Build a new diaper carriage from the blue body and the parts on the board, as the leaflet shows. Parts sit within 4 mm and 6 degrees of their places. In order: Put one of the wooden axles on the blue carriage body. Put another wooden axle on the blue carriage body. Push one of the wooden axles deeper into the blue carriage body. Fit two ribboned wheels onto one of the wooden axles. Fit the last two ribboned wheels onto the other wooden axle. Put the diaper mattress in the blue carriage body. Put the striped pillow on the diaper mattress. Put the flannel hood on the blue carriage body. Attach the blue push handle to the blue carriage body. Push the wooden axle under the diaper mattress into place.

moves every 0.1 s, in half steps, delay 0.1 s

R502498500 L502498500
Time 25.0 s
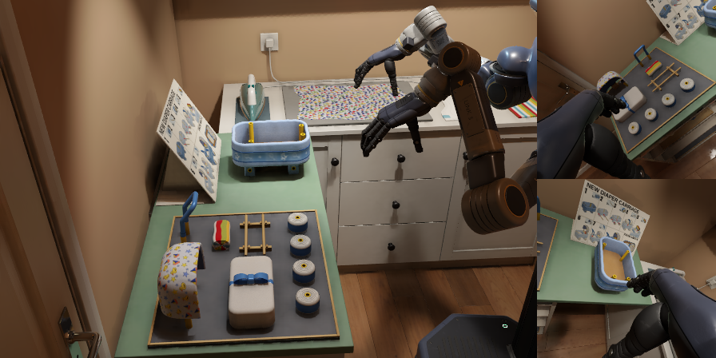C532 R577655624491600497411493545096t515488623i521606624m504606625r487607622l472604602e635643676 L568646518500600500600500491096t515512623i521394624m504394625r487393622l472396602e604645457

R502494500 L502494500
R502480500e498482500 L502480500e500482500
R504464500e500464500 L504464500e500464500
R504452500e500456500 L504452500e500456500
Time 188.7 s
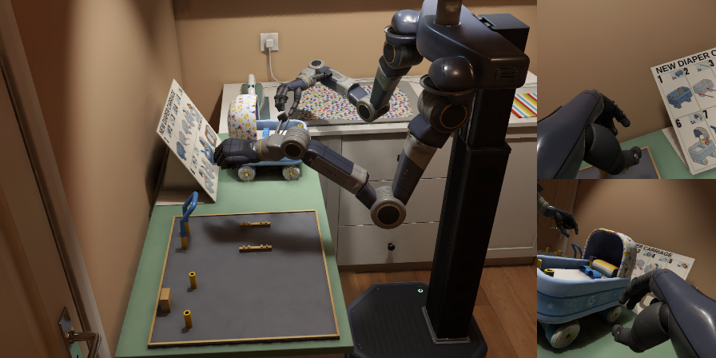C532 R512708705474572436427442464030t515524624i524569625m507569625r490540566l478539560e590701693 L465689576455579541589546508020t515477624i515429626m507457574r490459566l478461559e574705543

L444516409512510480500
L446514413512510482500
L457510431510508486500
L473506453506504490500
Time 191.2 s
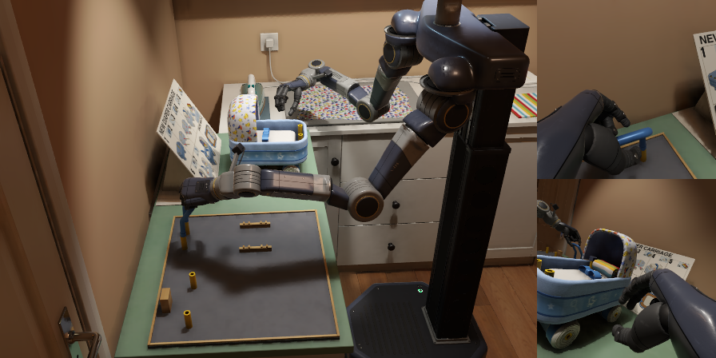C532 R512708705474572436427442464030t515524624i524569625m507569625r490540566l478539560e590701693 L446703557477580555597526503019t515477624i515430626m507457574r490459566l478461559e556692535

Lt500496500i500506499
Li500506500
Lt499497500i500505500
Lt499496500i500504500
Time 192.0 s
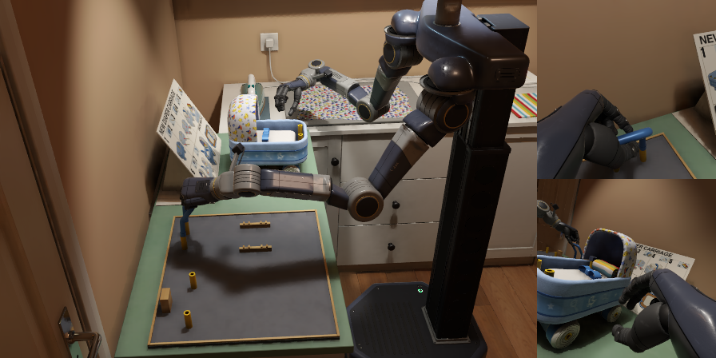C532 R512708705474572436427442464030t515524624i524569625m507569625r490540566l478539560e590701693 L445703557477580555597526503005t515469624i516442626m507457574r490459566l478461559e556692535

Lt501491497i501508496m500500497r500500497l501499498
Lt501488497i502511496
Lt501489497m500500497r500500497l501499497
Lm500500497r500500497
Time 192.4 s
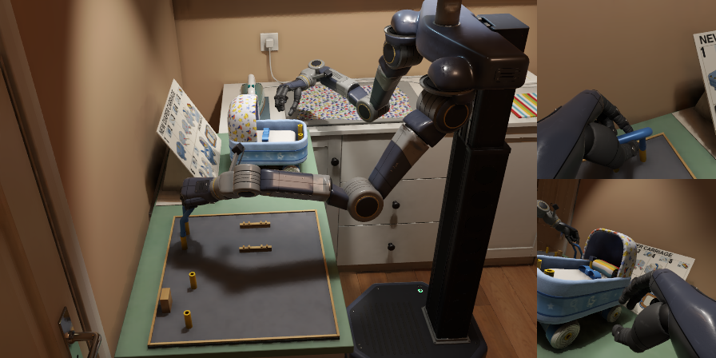C532 R512708705474572436427442464030t515524624i524569625m507569625r490540566l478539560e590701693 L445703557477580555597526503003t515467624i516443625m507456572r490459564l479461558e556692535

Lm500500497r500500497l500500498
Lm500500497r500500497l500500498
hold
Lm500500497r500499497l500499498
L502498498
L502498496
Lm500500497r500499498l500499498
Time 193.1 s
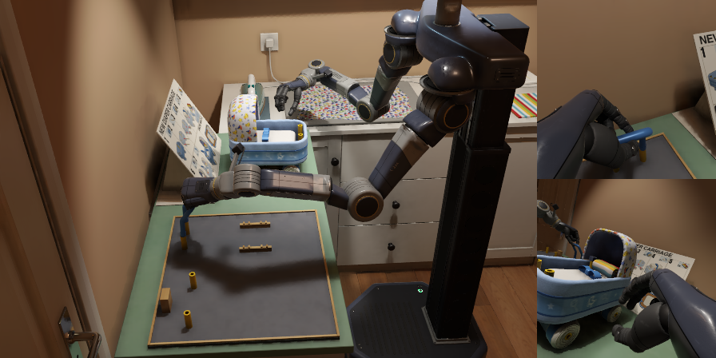C532 R512708705474572436427442464030t515524624i524569625m507569625r490540566l478539560e590701693 L445703557477580555597526503003t515467624i516443625m507456566r490459559l478459553e556692535

hold
hold
L496494498502500494500m500499499r499499499
L492488498502500490500
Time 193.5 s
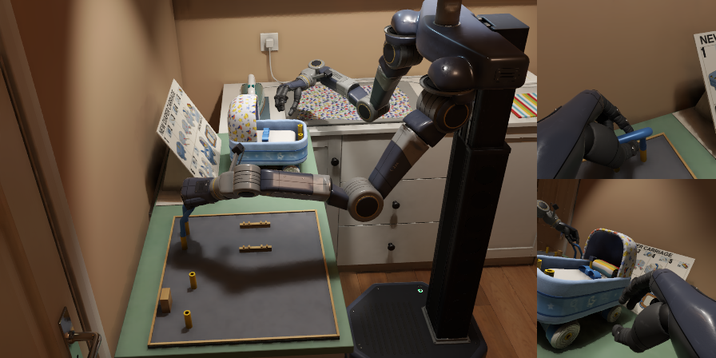C532 R512708705474572436427442464030t515524624i524569625m507569625r490540566l478539560e590701693 L445703557477580555597526503003t515467624i516443625m507456563r490458557l478458551e556692535

L494478500500500494500
L500472500
L502456498
L506446500e488484488
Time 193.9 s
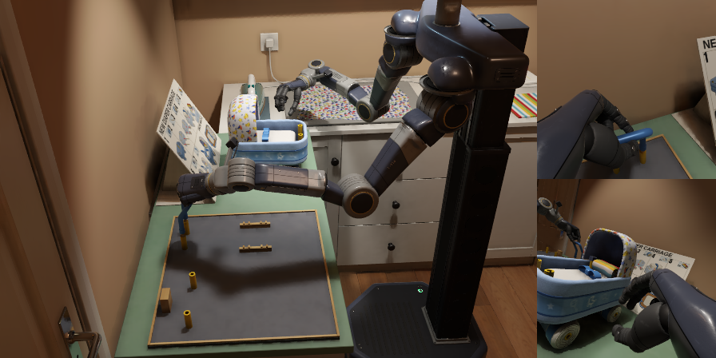C532 R512708705474572436427442464030t515524624i524569625m507569625r490540566l478539560e590701693 L444699557481581556598521503003t515467624i516443625m507455563r489457556l478458551e553689534

L522438514
L543438529
L565450545500502500500
L579462558
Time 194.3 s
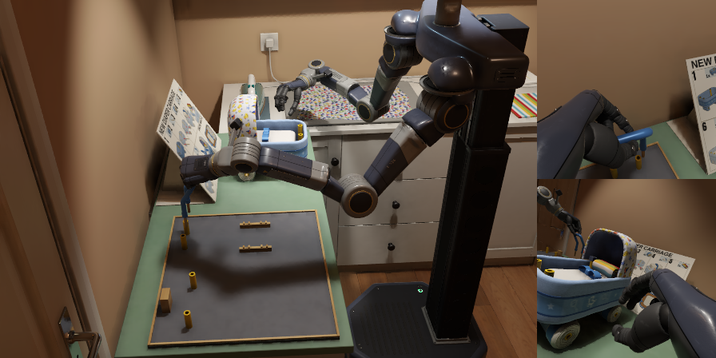C532 R512708705474572436427442464030t515524624i524569625m507569625r490540566l478539560e590701693 L448686560481581556598521503003t515467624i516443625m507455563r489457556l478458551e553688533

L585468564500504498500
L587470564
L585472562500504500500
L585470562500504500500
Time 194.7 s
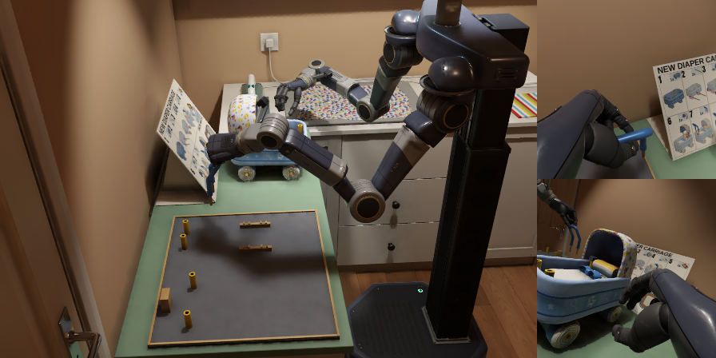C532 R512708705474572436427442464030t515524624i524569625m507569625r490540566l478539560e590701693 L466678573482581556598521502003t515467624i516443625m507455563r489457556l478458551e559695536

L585470562
L587470564500504498500
L587470564
L585470562500504498500
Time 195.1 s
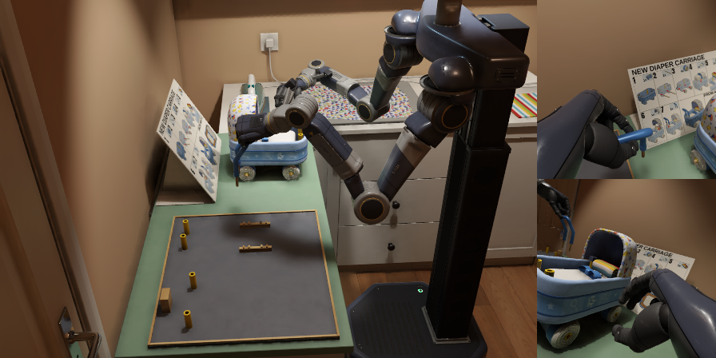C532 R512708705474572436427442464030t515524624i524569625m507569625r490540566l478539560e590701693 L485672588483581556598521500003t515467624i516443625m507455563r489457556l478458551e563699540

L585470562
L585472564500504500500e490494520
L583474566e485490524
L579478570e481488534
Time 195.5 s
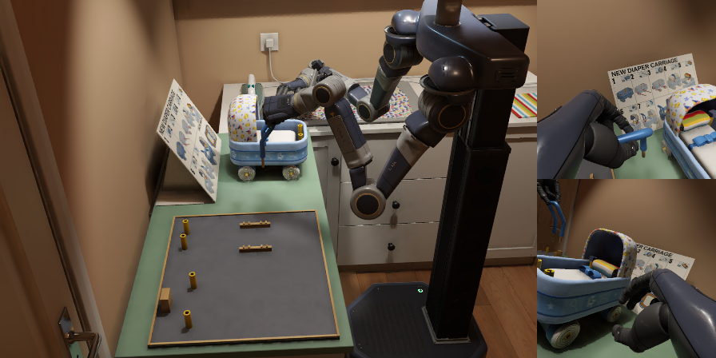C532 R512708705474572436427442464030t515524624i524569625m507569625r490540566l478539560e590701693 L503665602484581556598521498003t515467624i516443625m507455563r489457556l478458551e562699545

L572484578500502498500e479484542
L566490583e479484548
L562494587500502500500
L558500591
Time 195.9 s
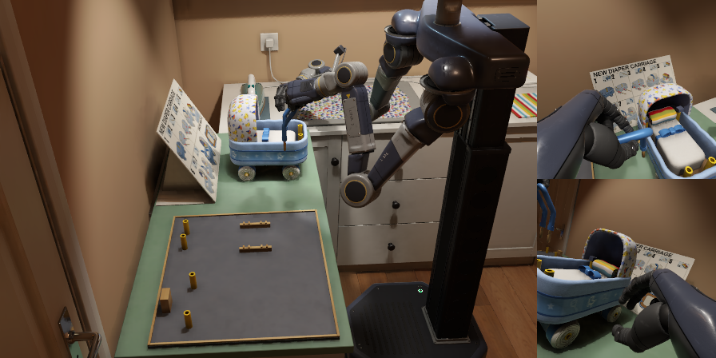C532 R512708705474572436427442464030t515524624i524569625m507569625r490540566l478539560e590701693 L519662619485581556598520497003t515467624i516443625m507455563r489457556l478458551e558696554

L550502591
L540504591
L526508589
L516510582502502500500
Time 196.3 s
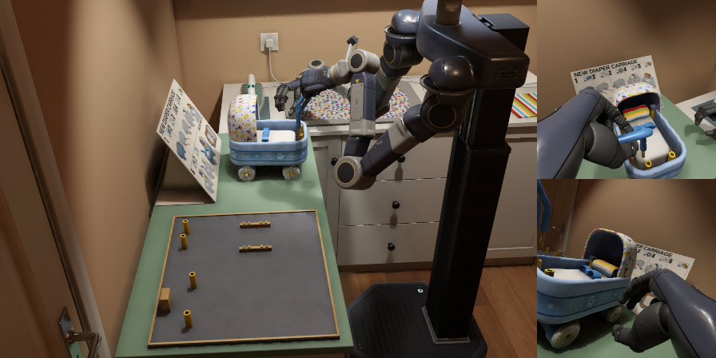C532 R512708705474572436427442464030t515524624i524569625m507569625r490540566l478539560e590701693 L529663640485581556598520497003t515467624i516443626m507455563r489457556l478458551e556692567

L509508566e497484532
L505504548e495484524
L503502524
hold
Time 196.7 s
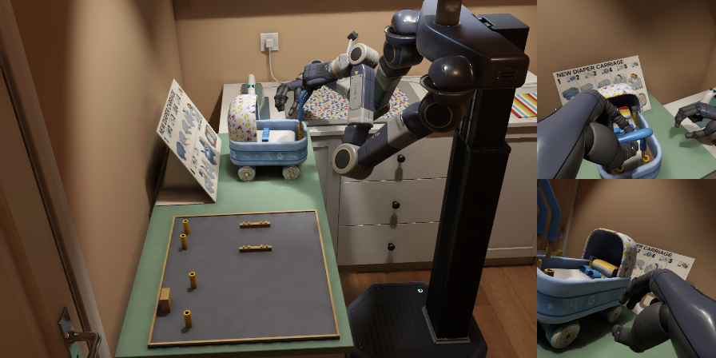C532 R512708705474572436427442464030t515524624i524569625m507569625r490540566l478539560e590701693 L531665656485581556598520496003t515467624i516443626m507455563r489457556l478458551e556688575

hold
hold
hold
hold
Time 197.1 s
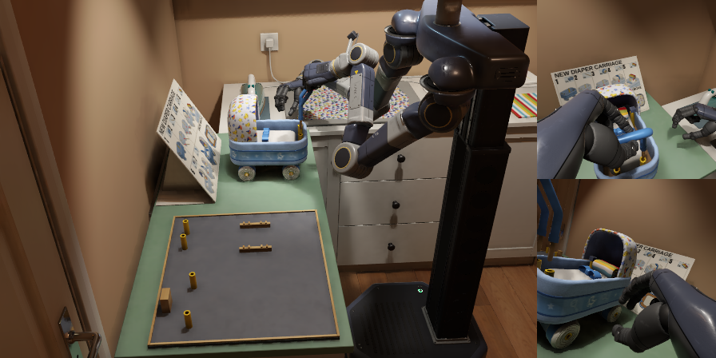C532 R512708705474572436427442464030t515524624i524569625m507569625r490540566l478539560e590701693 L531665657485581557598520496003t515467624i516443626m507455563r489457556l478458551e556688576

L502504500500496502500
L502510500502492502500
L502514498
L502514498500498502500
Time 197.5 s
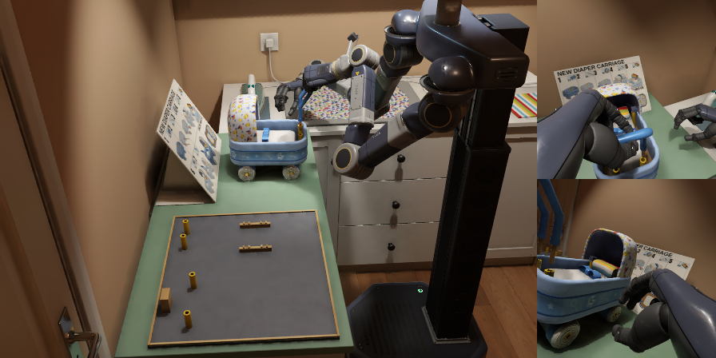C532 R512708705474572436427442464030t515524624i524569625m507569625r490540566l478539560e590701693 L531666657483581557598521499003t515467624i516443626m507455563r489457556l478458551e557689576

L502508498
hold
hold
L504500498
L504502498
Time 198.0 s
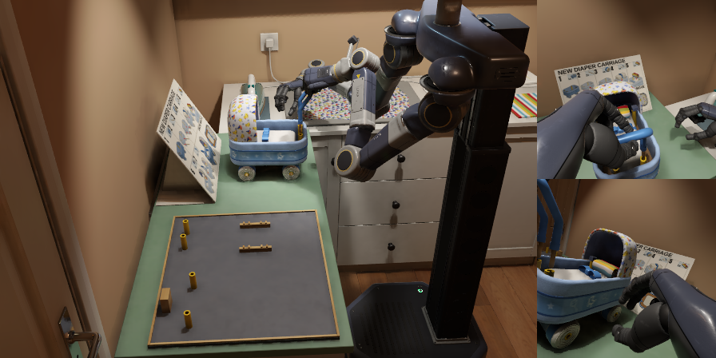C532 R512708705474572436427442464030t515524624i524569625m507569625r490540566l478539560e590701693 L531668657482581556598522500003t515467624i516443626m507455563r489457556l478458551e558690575

L504506498
L502508496500498500500
L502508496
L502510498
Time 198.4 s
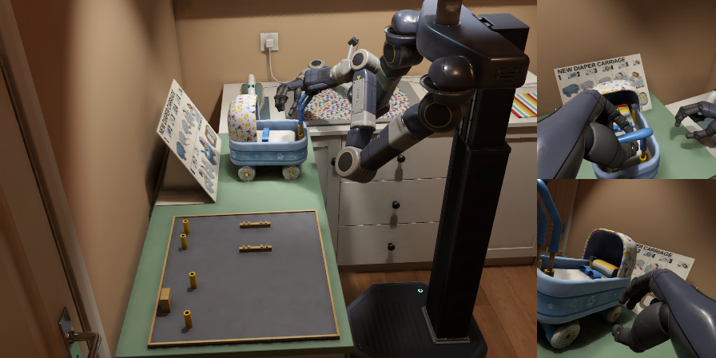C532 R512708705474572436427442464030t515524624i524569625m507569625r490540566l478539560e590701693 L531670657482581556598522500003t515467624i516443626m507455563r489457556l478458551e558691574

hold
hold
hold
hold
L502516498
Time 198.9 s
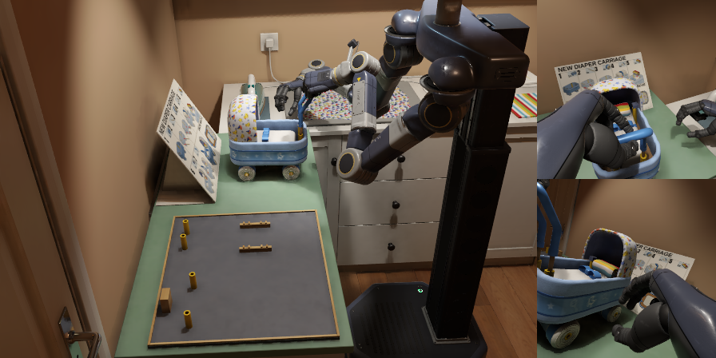C532 R512708705474572436427442464030t515524624i524569625m507569625r490540566l478539560e590701693 L531671657482581556598522501003t515467624i516443626m507455563r489457556l478458551e559692574

L502534498
L502534496
L502522496500500500500t501492498i501508497
L504510498t500497499i500503499
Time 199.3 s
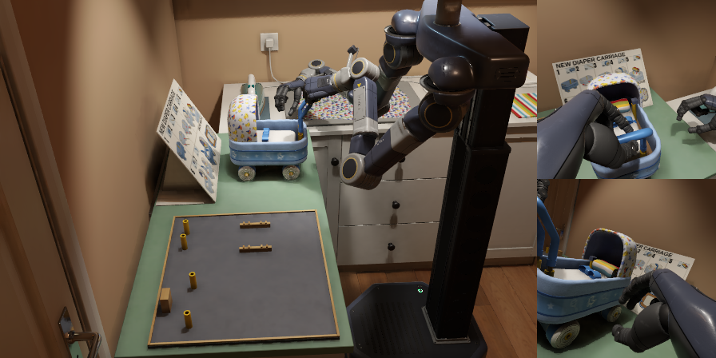C532 R512708705474572436427442464030t515524624i524569625m507569625r490540566l478539560e590701693 L531676657482581556598522501003t515467624i516443626m507455563r489457556l478458551e562695571

Lt500501500i500499500
L502500498t500502500i500498500
Lt500503500i500497500
Lt500504500i499496500
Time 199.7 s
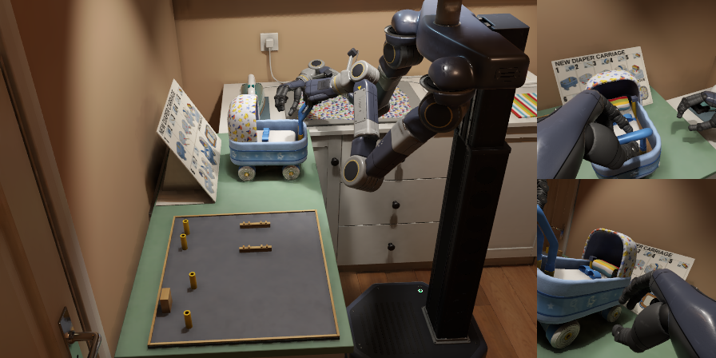C532 R512708705474572436427442464030t515524624i524569625m507569625r490540566l478539560e590701693 L532678657482581556598522500006t515469624i516442626m507455563r489457556l478458551e562696570

Lt500508500i499490500m500501505r500501502l501502502
Lt500505500m500501504r500502506l501502503
Lm499501508r501502506l501502506
Lm499500504r500500502
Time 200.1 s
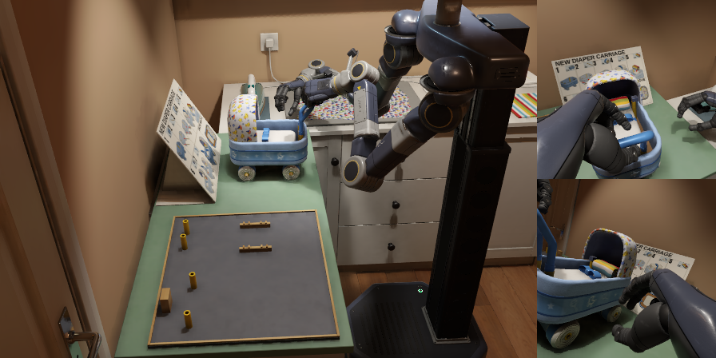C532 R512708705474572436427442464030t515524624i524569625m507569625r490540566l478539560e590701693 L531678657482581556598521501016t515476624i515433626m507456566r490459559l479460553e562696570

Lm500499504r500500502
Lm500500502r500501503l500500502
Lm500500502l500500502
Lm500500502r500500502
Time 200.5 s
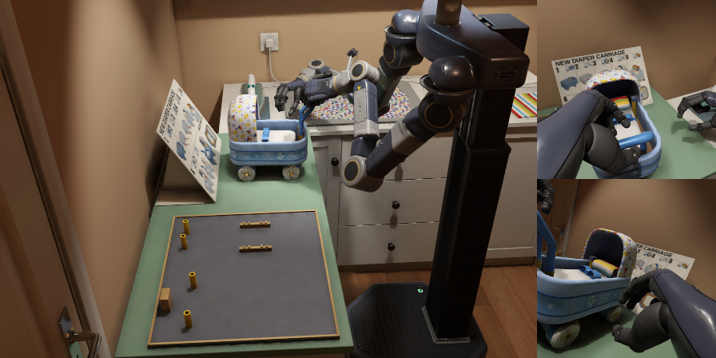C532 R512708705474572436427442464030t515524624i524569625m507569625r490540566l478539560e590701693 L531678657482581556598521501018t515476624i515431626m506456571r490460563l479461558e562696570

Lm500500502r500500502
Lm500500502
Lr500500501
hold
hold
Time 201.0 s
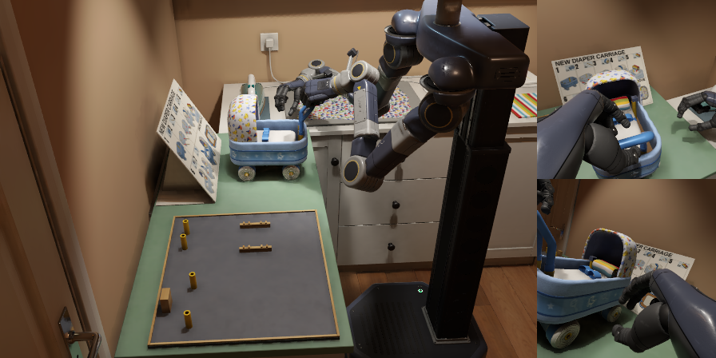C532 R512708705474572436427442464030t515524624i524569625m507569625r490540566l478539560e590701693 L531678657482581556598521501018t515476624i515431626m506457574r490460566l479461559e562696570

hold
hold
R502498502t500499500i500501500m500501500 L504494496
R506494518t500491500i500509500m500509500e502488520 L508474480
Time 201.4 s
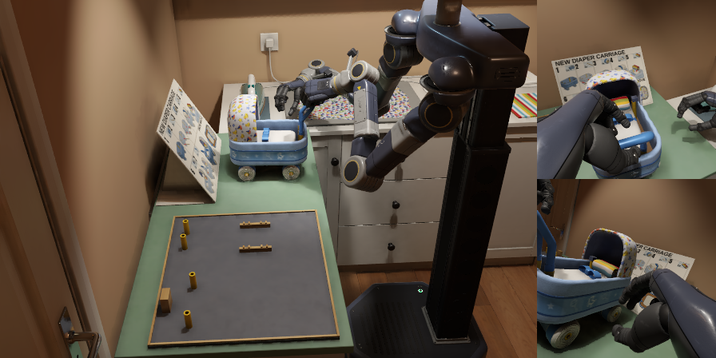C532 R512708705474572436427442464030t515524624i524569625m507569625r490540566l478539560e590701693 L531678657482581556598521501018t515476624i515431626m506457574r490460566l479461559e562696570

R511488538t500482500i500517500m500518500 L511452460
R513484554t500477500i500523500m500523500 L509450436e482490488
R513482560 L506462416
R511486548 L498490402
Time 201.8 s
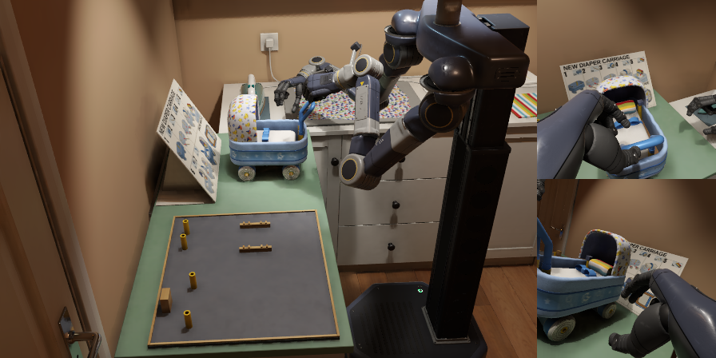C532 R514706713474572436427442464062t515509625i524586625m507586626r490540566l478539560e589697699 L533670649482581556598522501018t515476624i515431626m506457574r490460566l479461559e560694569

R509490530i500502500 L490514396
R506494512 L486528396
L484534398496500498500t500504500i500496500
R502498498 L480544406494500498500t500512500i500488500
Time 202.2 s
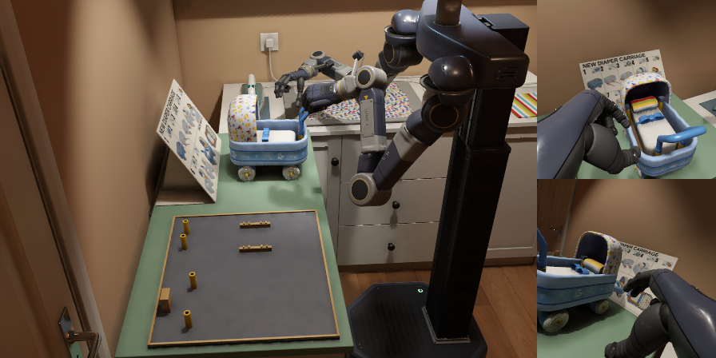C532 R515704721474572436428441464080t515500624i524594625m507594625r490540566l478539560e588692704 L531671630482581556598522501018t515476624i515431626m506457574r490460566l479461559e568702556

L478554413492500500500t500520500i500480500
L476564421490500498500t501521500i500480500
L474570427488500498500
L471574431488500498500t500507500
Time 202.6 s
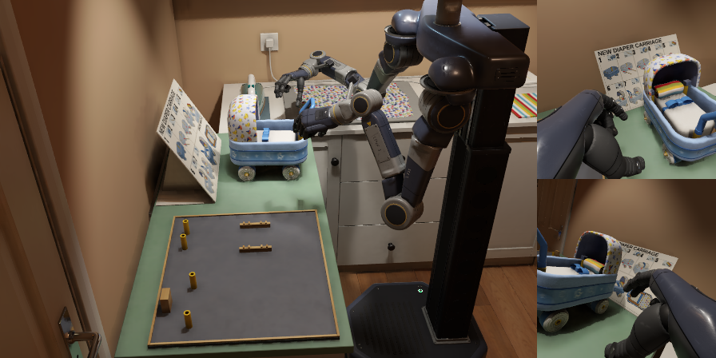C532 R515704721474572436427442464080t515499624i524594625m507594625r490540566l478539560e588692704 L526684608484584552598520499045t515494624i515412626m506456574r490460566l479461559e589710546

L471572435488500498500
L479556450490500498500
L487538466492500498500
L494520482
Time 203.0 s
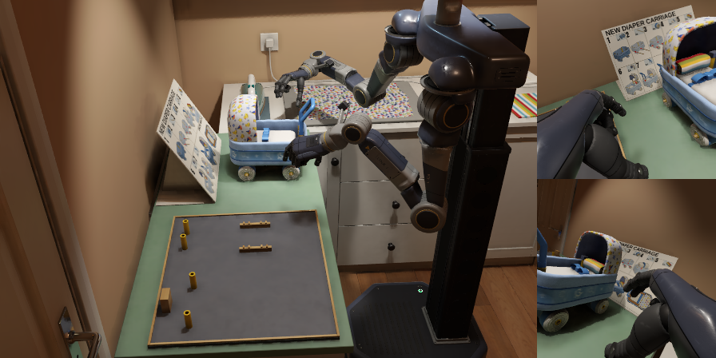C532 R515704721474572436427442464080t515499624i524594625m507594625r490540566l478539560e588692704 L520698595485588545598518497055t515501624i515406626m506456574r490460566l479461559e605712547

hold
hold
L502498498
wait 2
R502498496
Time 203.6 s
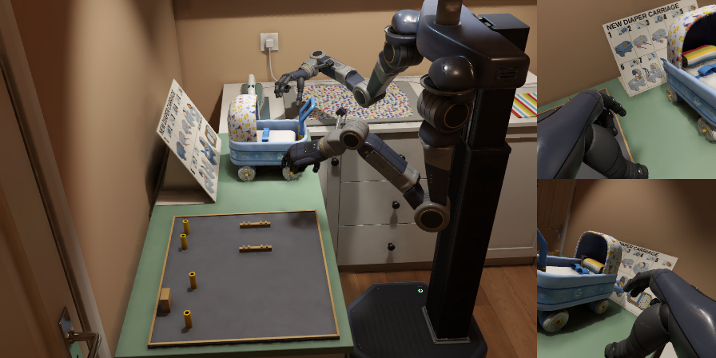C532 R515704721474572436427442464080t515499624i524594625m507594625r490540566l478539560e588692704 L519701592486589543598517497055t515501624i515406626m506456574r490460566l479461559e607712548

hold
hold
L500500498
hold
hold
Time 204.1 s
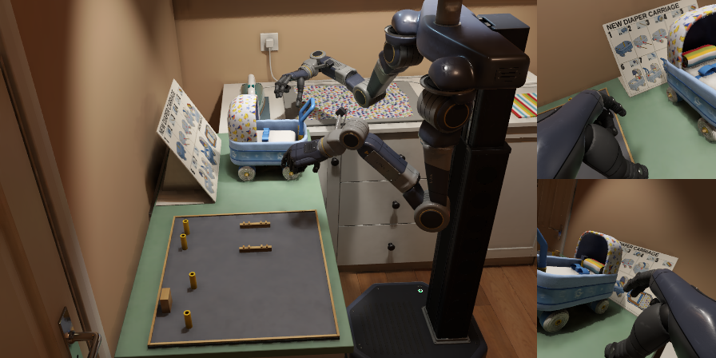C532 R515704721474572436427442464080t515499624i524594625m507594625r490540566l478539560e588692704 L519701592486589543598517497055t515501624i515406626m506456574r490460566l479461559e606712548

R490506490498504492500 L484512512506500498500
R478516480496510482500 L463528527512500494500
R471522473497514476500 L447540539514500490500
R465524471497518472500 L437544545518502488500
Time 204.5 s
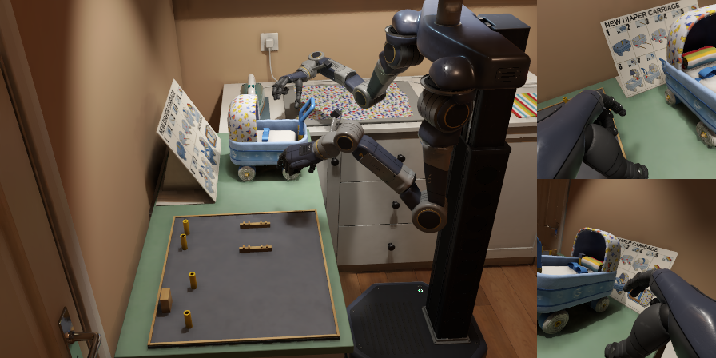C532 R513706719476573436422446467080t515499624i524594625m507594625r490540566l478539560e588693703 L515705595488588546599515497055t515501624i515406626m506456574r490460566l479461559e604712547

R465528471495518470500 L435546547520502488500
R465528471495518470500 L435548549520500490500
R465526471497518472500 L437548551518500490500
R465526471497518472500 L441548549518502490500e440486491
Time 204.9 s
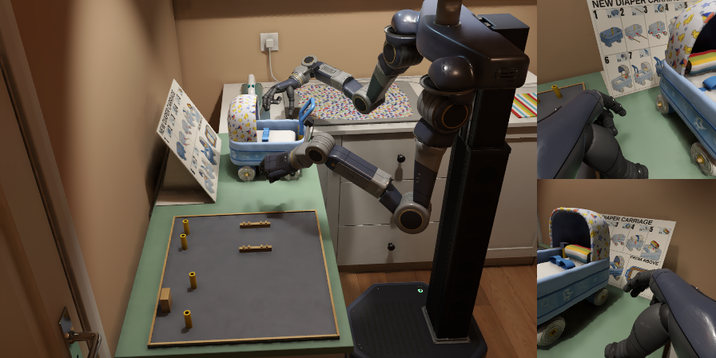C532 R506712714484575436410462478080t515499624i524594625m507594625r490540566l478539560e587696699 L502713605496582557600507497055t515501624i515406626m506456574r490460566l479461559e591711545

R465528469495518470500 L453546545514500492500
R465528469495518470500 L467542541510498496500
R467528467497518472500 L481540546
R469532463497516476500 L491540544502500500500
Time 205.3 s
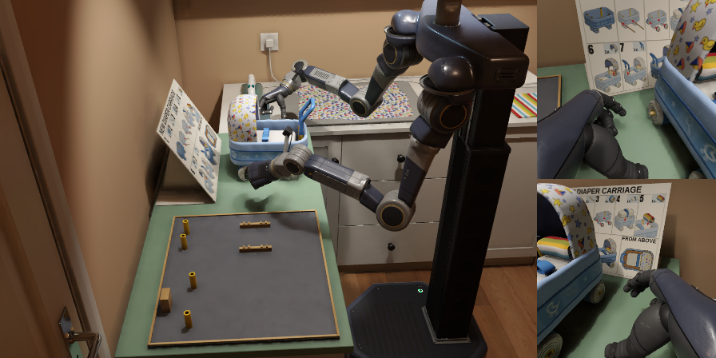C532 R496719707494575434401487494080t515499624i524594625m507594625r490540566l478539560e584697696 L489725617502575566600500497055t515501624i515406626m506456574r490460566l479461559e581708544

R475536455498510484500e496506486 L497534536
R483538452500506492500 L497526528
R489534456 L500514516
R495526464
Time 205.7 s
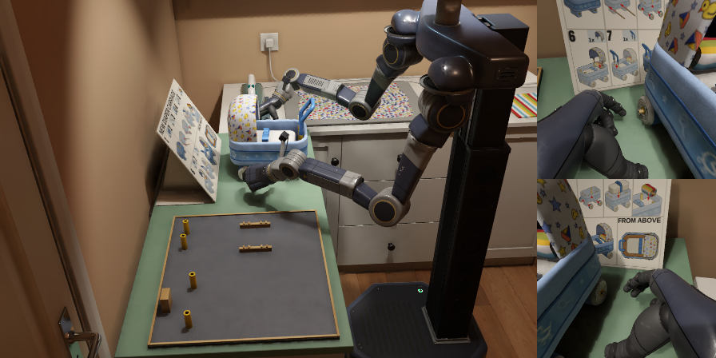C532 R491726699498574433400500502080t515499624i524594625m507594625r490540566l478539560e583699693 L488732625503574567600499497055t515501624i515406626m506456574r490460566l479461559e577707546

R498512480
R500502492
R502498498 L502498498
hold
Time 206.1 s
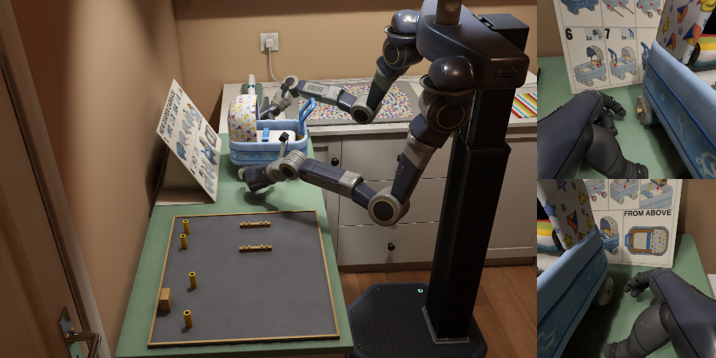C532 R490731693498575433400500503080t515499624i524594625m507594625r490540566l478539560e583701690 L487733627502574567600500497055t515501624i515406626m506456574r490460566l479461559e577707547

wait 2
R502498484 L502498506
R501498472 L502500514
R501498466 L502500518
R501498468 L502500516
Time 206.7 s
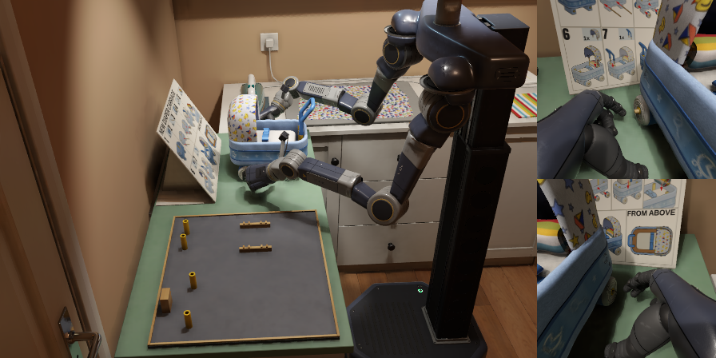C532 R490731690498574433400500503080t515499624i524594625m507594625r490540566l478539560e584702688 L487734628502574567600500497055t515501624i515406626m506456574r490460566l479461559e576707547

R501498476 L504500512
R502498484 L502498510
L502498510
R502498496 L502498508
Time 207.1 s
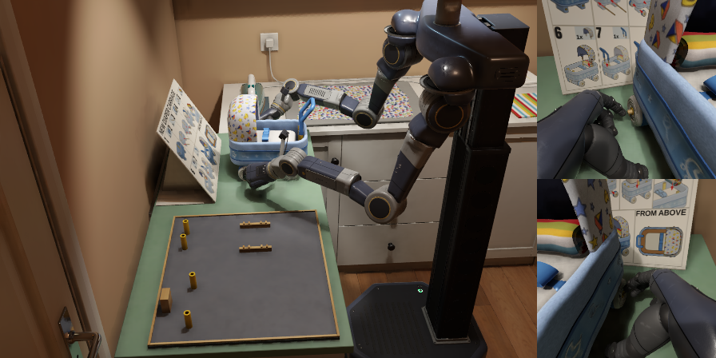C532 R489731685498575433400500503080t515499624i524594625m507594625r490540566l478539560e585703686 L487734632502574567600500497055t515501624i515406626m506456574r490460566l479461559e575706549

Li500499500
hold
hold
Li501500500
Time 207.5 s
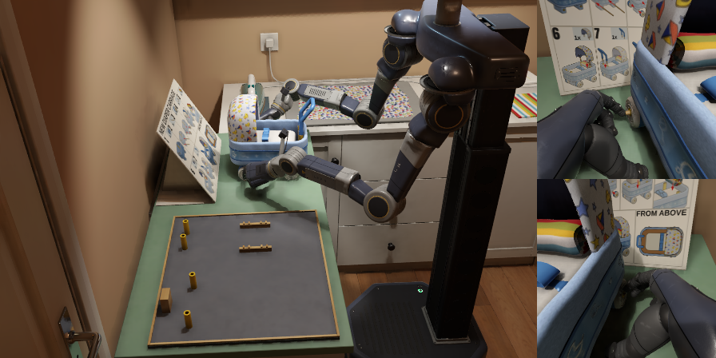C532 R489731685498575433400500503080t515499624i523594625m507594625r490540566l478539560e585704686 L487734633502574567600500497055t515501624i514406626m506456574r490460566l479461559e574706549

Li502500500
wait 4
Ri501499500
hold
hold
